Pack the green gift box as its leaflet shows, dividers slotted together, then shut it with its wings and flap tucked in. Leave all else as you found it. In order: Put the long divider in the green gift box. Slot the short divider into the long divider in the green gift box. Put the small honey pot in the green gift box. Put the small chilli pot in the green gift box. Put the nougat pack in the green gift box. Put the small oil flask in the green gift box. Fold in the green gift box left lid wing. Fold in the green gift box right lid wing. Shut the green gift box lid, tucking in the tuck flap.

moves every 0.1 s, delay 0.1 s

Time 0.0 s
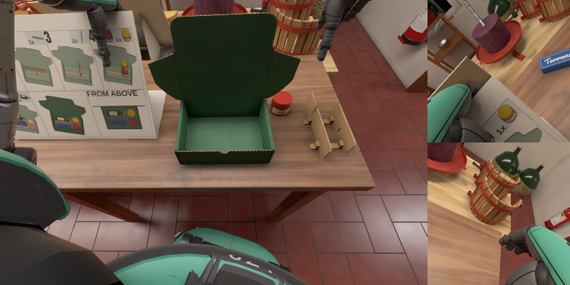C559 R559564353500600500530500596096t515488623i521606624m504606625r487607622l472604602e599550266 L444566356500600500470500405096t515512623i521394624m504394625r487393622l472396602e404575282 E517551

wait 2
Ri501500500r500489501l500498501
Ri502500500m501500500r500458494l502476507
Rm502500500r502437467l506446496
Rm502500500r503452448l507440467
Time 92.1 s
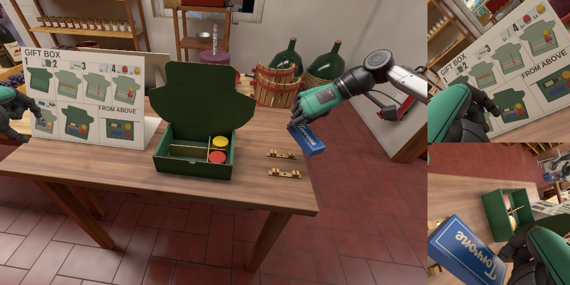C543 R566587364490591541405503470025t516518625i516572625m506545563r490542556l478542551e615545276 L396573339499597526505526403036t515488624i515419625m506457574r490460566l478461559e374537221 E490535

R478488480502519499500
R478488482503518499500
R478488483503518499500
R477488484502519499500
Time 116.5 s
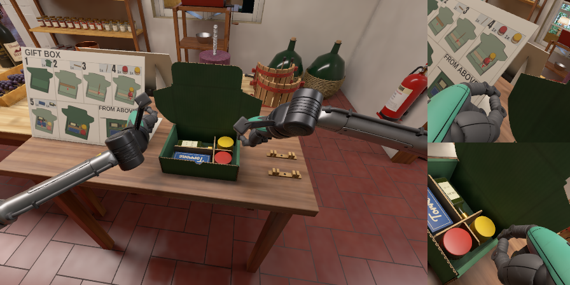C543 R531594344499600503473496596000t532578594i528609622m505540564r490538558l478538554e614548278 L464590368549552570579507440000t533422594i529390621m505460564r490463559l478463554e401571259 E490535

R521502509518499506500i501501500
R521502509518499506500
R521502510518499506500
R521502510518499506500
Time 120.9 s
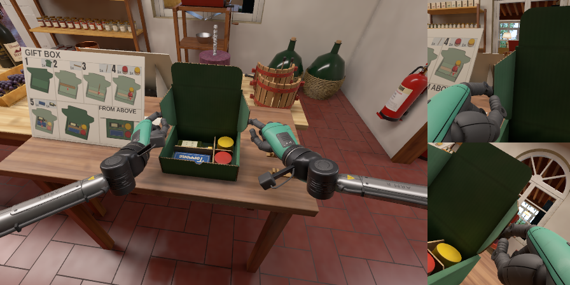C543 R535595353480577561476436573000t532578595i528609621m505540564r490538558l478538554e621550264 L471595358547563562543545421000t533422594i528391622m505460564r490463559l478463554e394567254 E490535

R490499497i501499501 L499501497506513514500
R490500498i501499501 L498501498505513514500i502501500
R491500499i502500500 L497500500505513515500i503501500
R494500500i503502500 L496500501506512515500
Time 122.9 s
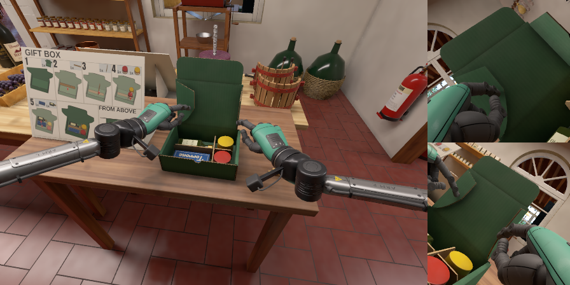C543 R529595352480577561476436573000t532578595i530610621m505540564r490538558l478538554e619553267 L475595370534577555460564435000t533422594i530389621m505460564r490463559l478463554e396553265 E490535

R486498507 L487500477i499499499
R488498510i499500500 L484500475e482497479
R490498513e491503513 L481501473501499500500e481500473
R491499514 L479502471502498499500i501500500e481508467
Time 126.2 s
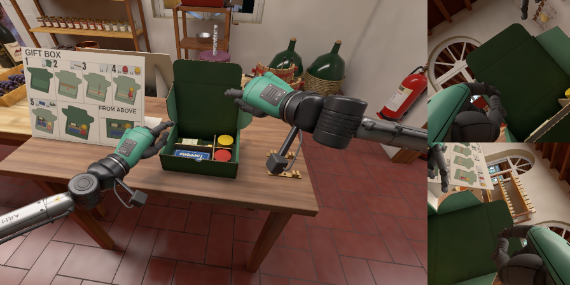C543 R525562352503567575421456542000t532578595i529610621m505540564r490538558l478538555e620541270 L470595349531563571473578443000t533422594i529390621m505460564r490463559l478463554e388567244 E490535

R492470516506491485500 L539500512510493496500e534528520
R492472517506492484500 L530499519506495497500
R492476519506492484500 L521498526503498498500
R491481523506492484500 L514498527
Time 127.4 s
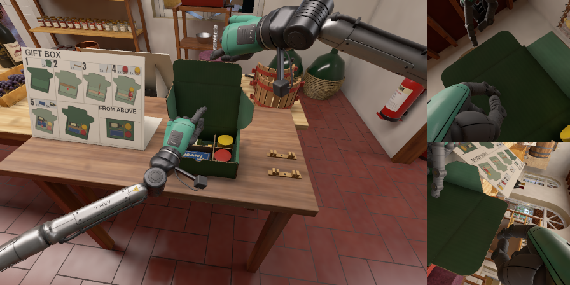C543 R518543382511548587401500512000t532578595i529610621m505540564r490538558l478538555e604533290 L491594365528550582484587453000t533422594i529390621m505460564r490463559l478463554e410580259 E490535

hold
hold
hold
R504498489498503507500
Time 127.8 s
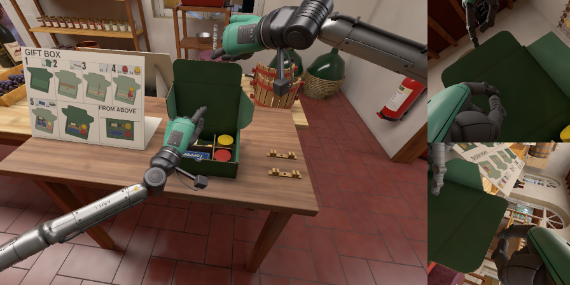C543 R518543382510547588401500512000t532578595i529610621m505540564r490538558l478538555e604533290 L491594365528550582484587453000t533422594i529390621m505460564r490463559l478463554e410580259 E490535

R510498478496507513500
R518502474495509515500
R524508475494508516500
R531517476494508516500
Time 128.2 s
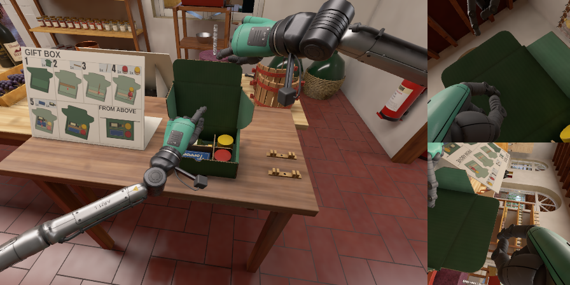C543 R524544374509554584404483522000t532578595i529610621m505540564r490538558l478538555e610535284 L491594365528550582484587453000t533422594i529390621m505460564r490463559l478463554e410580259 E490535

R535524477494509515500
R532527480494509515500
R525527483494508515500
R518526486494508515500
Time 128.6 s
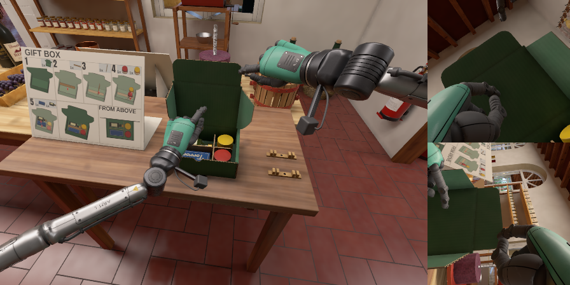C543 R537554364506563578414464535000t532578595i529610621m505540564r490538558l478538555e621537268 L491594365528550582484587453000t533422594i529390621m505460564r490463559l478463554e410580259 E490535

R513524488494509516500
R511525489494509516500
R510526488494509516500
R510527487494508516500
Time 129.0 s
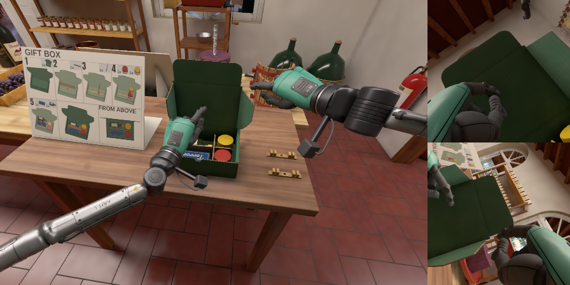C543 R543565358500570572429449549000t532578595i529610621m505540564r490538558l478538555e625537259 L491594365528550582484587453000t533422594i529390621m505460564r490463559l478463554e410580259 E490535

R510527488494508516500
R508526490494509516500
R506524493495509516500
R504526495495508515500
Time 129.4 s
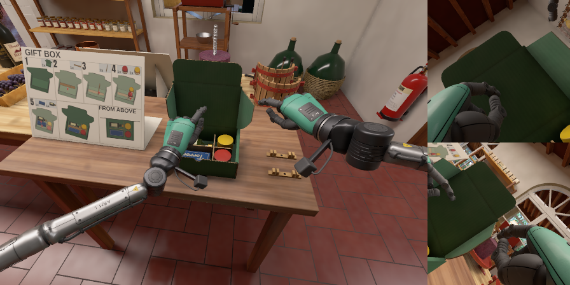C543 R546577353491574566450439561000t532578595i529610621m505540564r490538558l478538555e627537254 L491594365528550582484587453000t533422594i529390621m505460564r490463559l478463554e410580259 E490535

R502530497494508514500
R498535501494508514500
R493535506495508513500
R488522512497505508500
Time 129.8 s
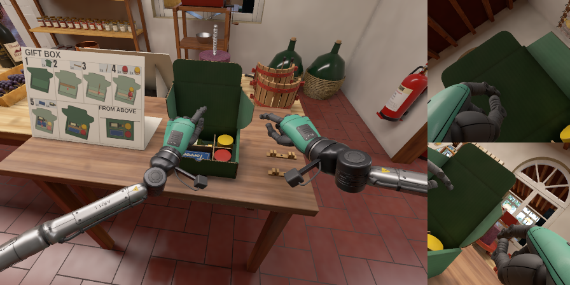C543 R546591353482577562471436571000t532578595i529610621m505540564r490538558l478538555e626540256 L491594365528550582484587453000t533422594i529390621m505460564r490463559l478463554e410580259 E490535

R484508515e490512521
R482500509
R481498501
R481500495500500500500
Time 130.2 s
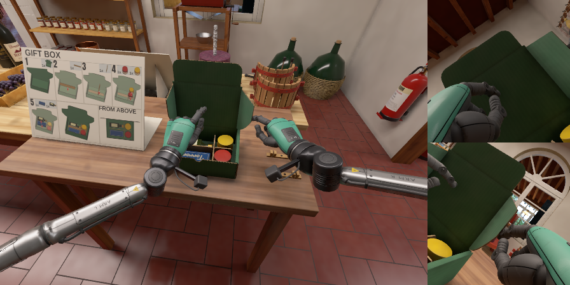C543 R539595357480577561476436573000t532578595i529610621m505540564r490538558l478538555e622546264 L491594365528550582484587453000t533422594i529390621m505460564r490463559l478463554e410580259 E490535

R480499494
R480499496
R480499498
R480499501
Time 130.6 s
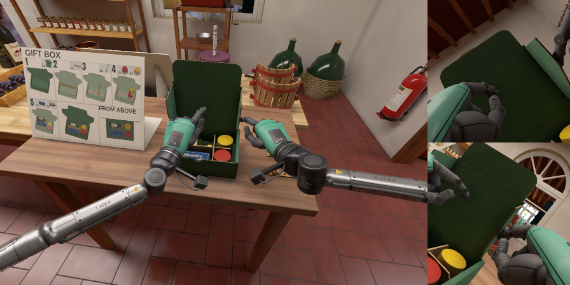C543 R531595356480577561477436573000t532578595i528609622m505540564r490538558l478538555e619550269 L491594365528550582484587453000t533422594i529390621m505460564r490463559l478463554e410580259 E490535

R480498505
R482497510
R486498514
R490499517i503502499
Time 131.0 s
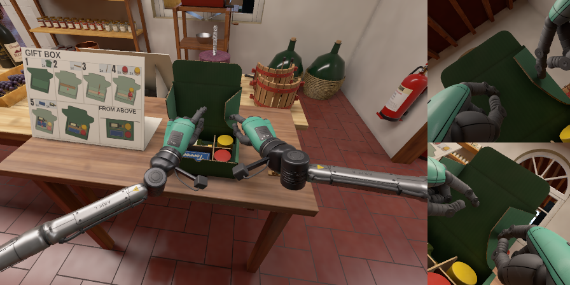C543 R523594359480577561477436573000t532578595i528609622m505540564r490538558l478538555e614554275 L491594365528550582484587453000t533422594i529390621m505460564r490463559l478463554e410580259 E490535

R493500519
R495500518e491500511
R497501515i501502499
R499500509
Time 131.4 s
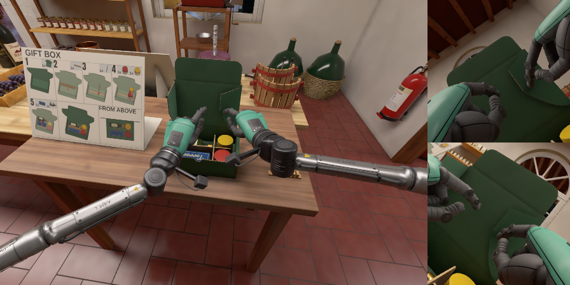C543 R520594366480577561477436573000t532578595i530609622m505540564r490538558l478538555e610555280 L491594365528550582484587453000t533422594i529390621m505460564r490463559l478463554e410580259 E490535

Ri500502499
R500500501i500502499
Ri500503499
Ri499502499
R500500498
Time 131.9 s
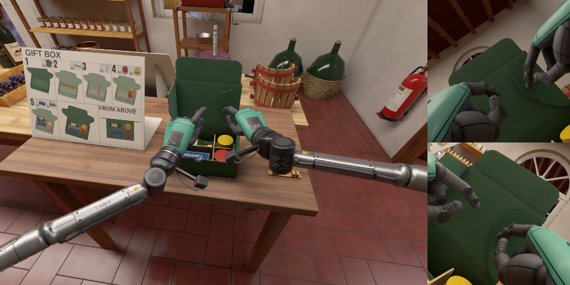C543 R520595368480577561476436573000t532578595i530610621m505540564r490538558l478538555e609555281 L491594365528550582484587453000t533422594i529390621m505460564r490463559l478463554e410580259 E490535

R501499488i499502500
R504499478i499501500
R511499472i499501500
R517500470
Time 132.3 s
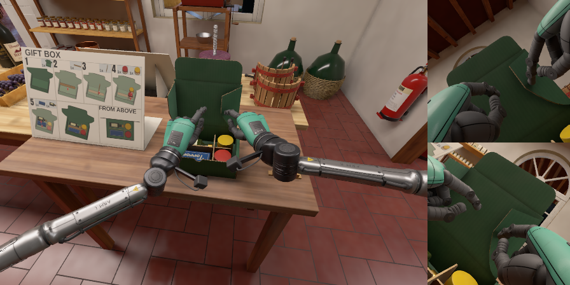C543 R521594361480577561476436573000t532578595i529611621m505540564r490538558l478538555e611555278 L491594365528550582484587453000t533422594i529390621m505460564r490463559l478463554e410580259 E490535

R521497471500499499500
R521493474501498496500
R513486481503495491500i501499500
R503479489505493487500
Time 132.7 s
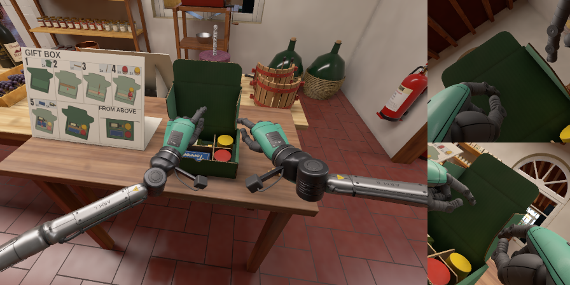C543 R530592350482576562472436571000t532578595i528611621m505540564r490538558l478538555e619550268 L491594365528550582484587453000t533422594i529390621m505460564r490463559l478463554e410580259 E490535

R497475494505492485500
R496473497505491484500
R495471500505491484500
R494470503506492484500
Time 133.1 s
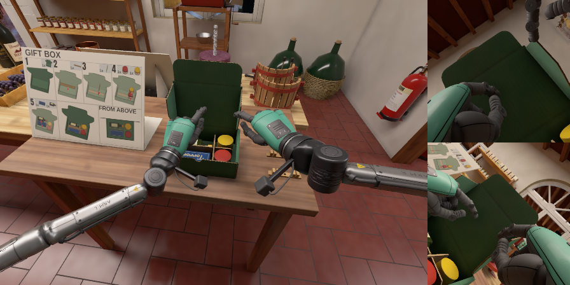C543 R529581348492574566449439561000t532578595i529610621m505540564r490538558l478538555e622545265 L491594365528550582484587453000t533422594i529390621m505460564r490463559l478463554e410580259 E490535

R493470506506492484500
R493471509505491484500
R493471513505491484500e494490512
R492470515506491485500e493489514
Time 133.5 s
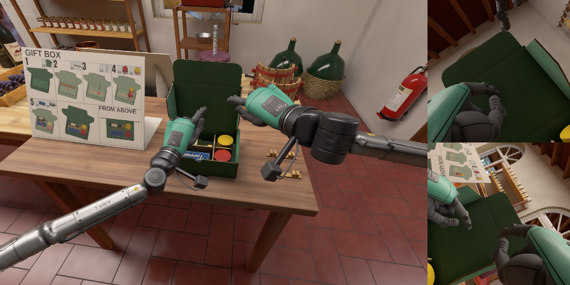C543 R526568351500570572429450549000t532578595i529610621m505540564r490538558l478538555e621541268 L491594365528550582484587453000t533422594i529390621m505460564r490463559l478463554e410580259 E490535

R492469515506492485500
R492469515506492484500
R492469516506492484500
R492471516505491484500
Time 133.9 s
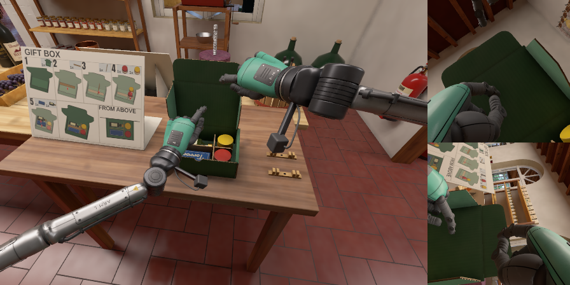C543 R523554358506562578414465536000t532578595i529610621m505540564r490538558l478538555e618537274 L491594365528550582484587453000t533422594i529390621m505460564r490463559l478463554e410580259 E490535

R492474518505491484500
R492478522506491484500
R492484527506492485500
R492488531506492485500
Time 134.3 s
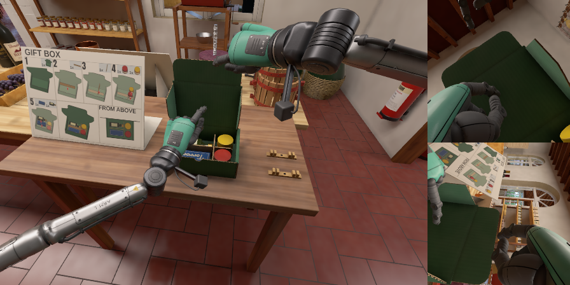C543 R520544367510554583404484522000t532578595i529610621m505540564r490538558l478538555e612532281 L491594365528550582484587453000t533422594i529390621m505460564r490463559l478463554e410580259 E490535

R494493532505493487500e483489516
R497498530504495491500e485491513
R500501526502497496500
R502505521
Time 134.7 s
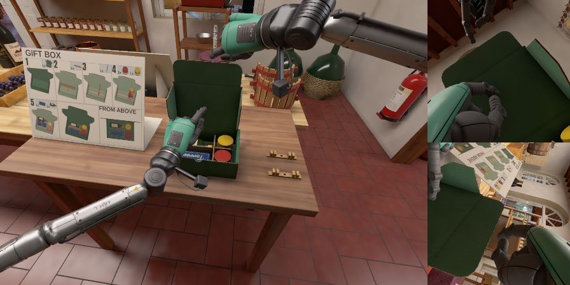C543 R518542381511547587401500513000t532578595i529610621m505540564r490538558l478538555e605528289 L491594365528550582484587453000t533422594i529390621m505460564r490463559l478463554e410580259 E490535

R503503513
R501501504
hold
hold
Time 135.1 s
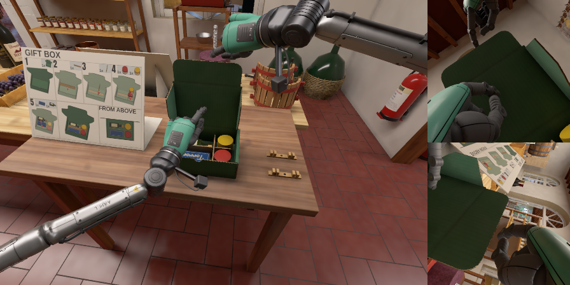C543 R518543386511547588401500512000t532578595i529610621m505540564r490538558l478538555e603528290 L491594365528550582484587453000t533422594i529390621m505460564r490463559l478463554e410580259 E490535

R499506497 L500499507
R498513494 L501499513e505496509
R498512490 L502499515500501500500
R498508485 L501500514
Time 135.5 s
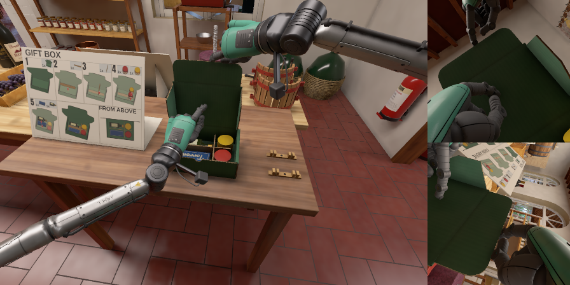C543 R518546384510547588401499512000t532578595i528610621m505540564r490538558l478538555e603529290 L492594369528550582484587453000t533422594i529390621m505460564r490463559l478463554e411580261 E490535

R497506481500500499500i502499501 L500499508
R497507480
R497509481 L499501501
R498511482 Li500498499
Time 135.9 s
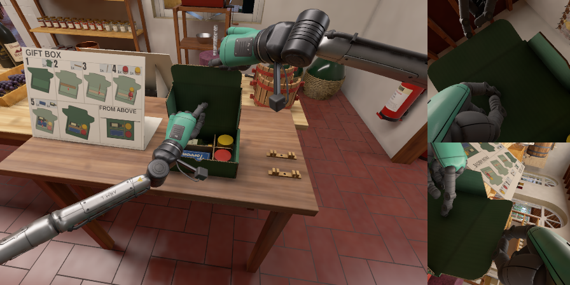C543 R517547376511546588401499513000t532578595i525610622m505540564r490538558l478538555e606531288 L492593371529549582484587454000t533422594i529392622m505460564r490463559l478463554e413579263 E490535

R498513483 L500501502i500497499
R498514484i505500500 L500501501
R498516485
R498517487i506500499 L500501501500500500500i500497499
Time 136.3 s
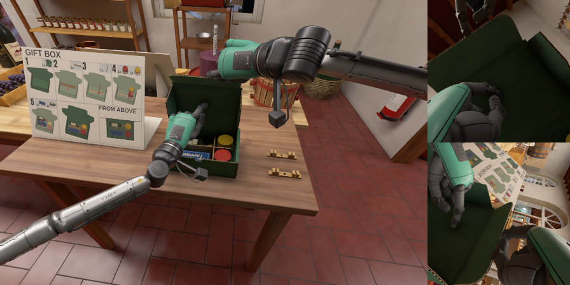C543 R516551369511546588401499513000t532578595i526610622m505540564r490538558l478538555e608533286 L492594371529549582484587454000t533422594i529391622m505460564r490463559l478463554e413579262 E490535

R499519491i506500499 L500501500
R500520495i506500499
R500521499i505499500e500503500 Li500497499
R500520503 L499500500
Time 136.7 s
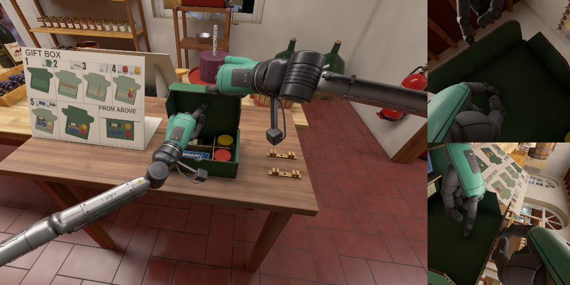C543 R515559366510547588401499512000t532578595i529611621m505540564r490538558l478538555e610536285 L492594370529548583484588454000t533422594i529391622m505460564r490463559l478463554e413580262 E490535

R500513503 L499500500i500497499
Li500500499
Ri502498501 Li500501500
Li500502501
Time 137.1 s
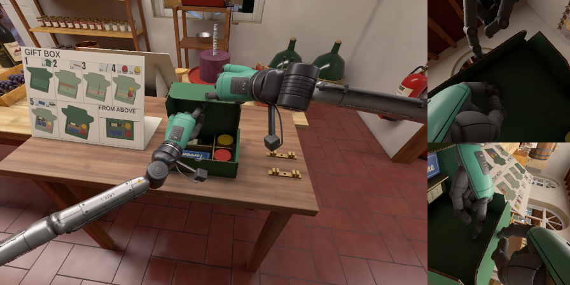C543 R515562366510547588401499512000t532578595i531610621m505540564r490538558l478538555e609536285 L492594370529549582484587454000t533422594i529389620m505460564r490463559l478463554e412580262 E490535

Ri501498501 L500500498
L496498489499500501500
R501502501i500498501 L491495478497500501500
L487493467496500501500e472490483
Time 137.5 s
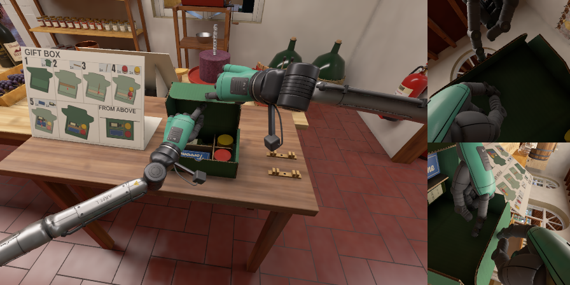C543 R515562366510547588401499512000t532578595i530610621m505540564r490538558l478538555e609536285 L491593367528550582483587453000t533422594i529390622m505460564r490463559l478463554e411579261 E490535

L484490461495501502500
L482483462493501503500
L482476468491501504500
L483463482489502504500e471458496
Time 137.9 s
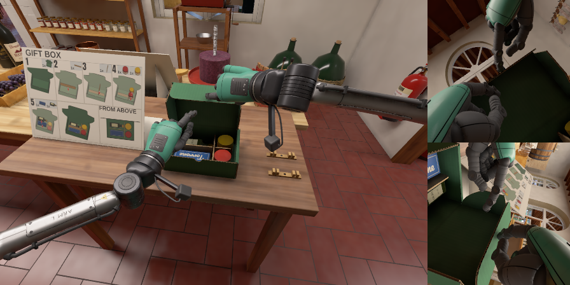C543 R515563366510547588401499512000t532578595i529610622m505540564r490538558l478538555e610536285 L483588351527558577480582446000t533422594i529390622m505460564r490463559l478463554e398574253 E490535

Ri501498500 L485454496487502505500e477448506
L489456508485502506500e486446514
L492464517484503506500e496449519
Ri501498501 L496474525483503506500e505453523
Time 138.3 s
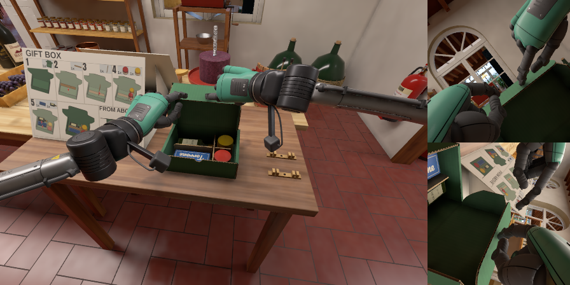C543 R515563366510547588401499512000t532578595i529610621m505540564r490538558l478538555e610536285 L477572350523574564473568432000t533422594i529390622m505460564r490463559l478463554e388554254 E490535

L500480531483502506500e514456527
L502484534483502507500e521458529
L502486534483502507500e526462528
L502488533483502506500
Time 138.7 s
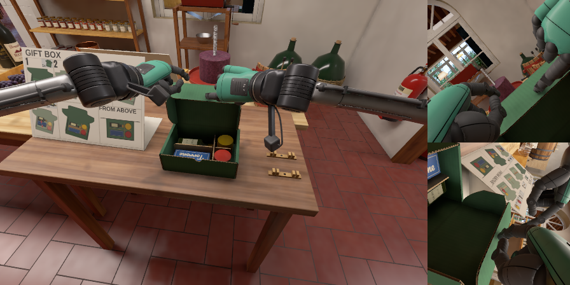C543 R515563366510547588401499512000t532578595i528610621m505540564r490538558l478538555e610536285 L476564363517589543464546419000t533422594i529390622m505460564r490463559l478463554e393535265 E490535

L502490531484502505500
L503502524488502504500
Ri502497501 L502513517493501503500
L500520508
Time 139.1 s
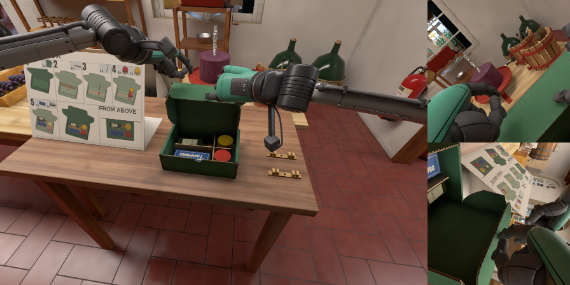C543 R515563366510547588401499512000t532578595i528610621m505540564r490538558l478538555e609536285 L477563374511597523459525412000t533422594i529390622m505460564r490463559l478463554e406526276 E490535

L499521499
L499516491e492503495
R500502500 L498509487
R500504497 L499504486
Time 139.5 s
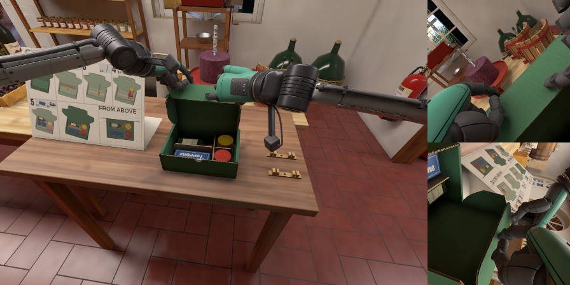C543 R515563366510547588401499512000t532578595i529610621m505540564r490538558l478538555e610536285 L477571373510597522459524412000t533422594i529390622m505460564r490463559l478463554e407529277 E490535

R500506493 L499502487
R500508489 L498503485501501499500
R499509486 L498505482502500499500
R498512483 L497509479504500498500
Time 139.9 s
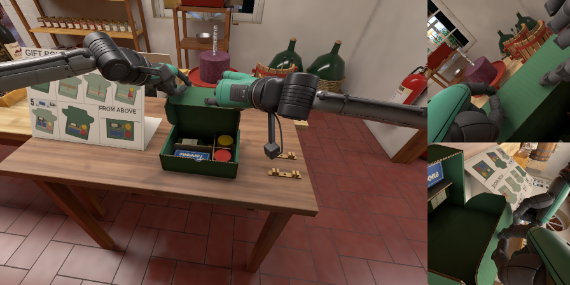C543 R515565363510547588401499512000t532578595i529610621m505540564r490538558l478538555e610537284 L476572366511597524459526413000t533422594i529389621m505460564r490463559l478463554e402529273 E490535

R498514481i501497501 L497514476506500497500
R498517480 L496518476508500496500
R498519481 L497519477508500496500i501503501
R499519484 L498519480507501497500i500504501e485516483
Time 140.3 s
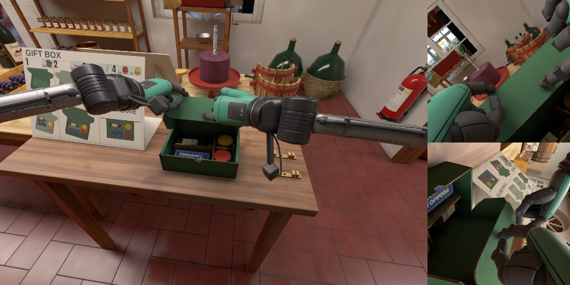C543 R514571354510547588401499512000t532578595i529610621m505540564r490538558l478538555e612540282 L475577357516593534461537416000t533422594i529387620m505460564r490463559l478463554e394534266 E490535

R500517487 L498517485505500498500i500504501
R500514491 L498515489504500498500i500504501
R500511494 L499511492503500499500
Ri500496501 Li500504502
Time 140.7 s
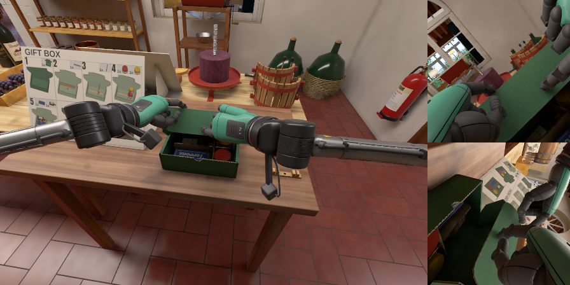C543 R513577348510547588401500512000t532578595i530610621m505540564r490538558l478538555e612543281 L474582351520589541462546419000t533422594i529389621m505460564r490463559l478463554e389541259 E490535

R500502500i499496501 L500503499500500500500i499505502
Li499504502
hold
R501500502 Li500503501
R501501501i499496502 L499502500500500500500
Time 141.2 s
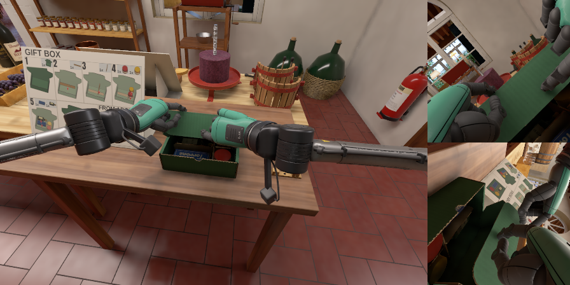C543 R513578348510547588401500512000t532578595i530610621m505540564r490538558l478538555e612544281 L474583350520588542463547420000t533422594i529390621m505460564r490463559l478463554e388543258 E490535

R500504499500501500500 L499503499
R500511497 L498509495503500499500
R500518496i499497501 L498515491505500498500
R500522496 L498519488506500497500
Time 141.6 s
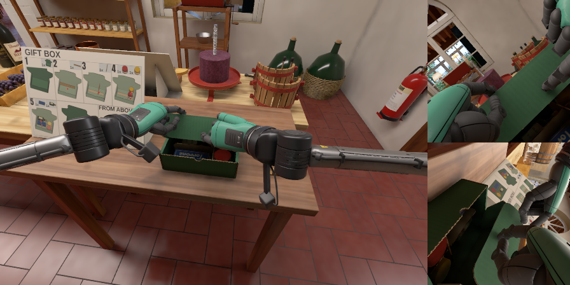C543 R513582346510547588401500512000t532578595i529610622m505540564r490538558l478538555e612545280 L474586348521587545463550421000t533422594i529391621m505460564r490463559l478463554e387545257 E490535

R500522497 L498519489506500497500
R500520498 L499518492506500498500
R500516498e497504502 L499516494505500498500
R500515498 L499515495504500498500
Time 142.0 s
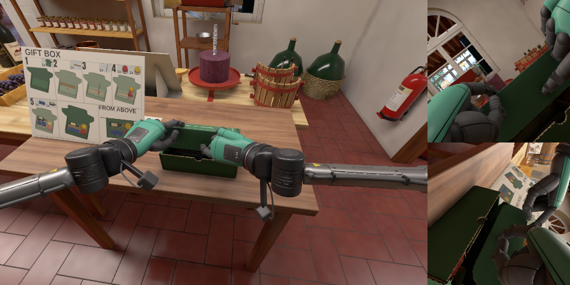C543 R512590344510547588401500512000t532578595i528610621m505540564r490538558l478538555e612549280 L473593344524582552465558426000t533422594i529391622m505460564r490463559l478463554e386554251 E490535

R500513497 L499515495504500498500i499501501
R503506489 L500513496
R508497481 L500510497
R519494482i500498501 L500509497
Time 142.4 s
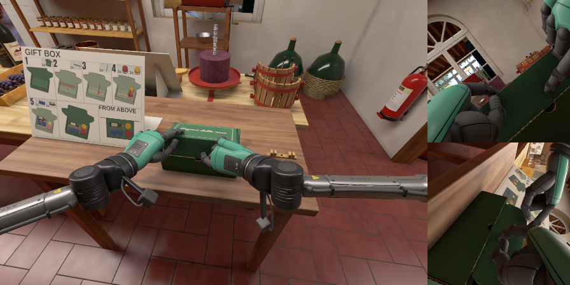C543 R513594340511547588401500512000t532578595i528608622m505540564r490538558l478538555e612550279 L473598342526579556467562429000t533422594i529389621m505460564r490463559l478463554e386561246 E490535

R530495487i500502499 L499512496i500503501
R538496493 L499515495i500504501
R542495496i500502499 L500516496i500503501e502505498
R544496497 L500516497i500504501
